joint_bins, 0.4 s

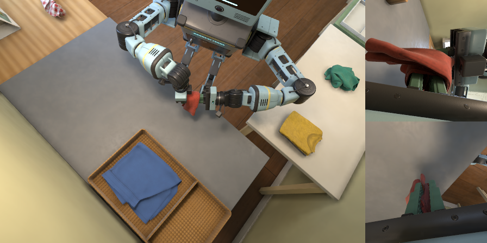R joints 133 18 -83 87 -75 90 -37, 518 -6 141, -6 21 -98, -95 -31 -1, 13. L joints 133 50 -104 120 -42 4 -157, 514 23 166, 30 -93 -21, -26 -29 92, 11. Torso joints 297. Base. Camera 981 25 1041, -37 0 -93, -34 93 14

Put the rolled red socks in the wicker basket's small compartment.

128 128 128 128 128 128 128 16 129 130 128 129 133 129 135 28 128 128 128 128
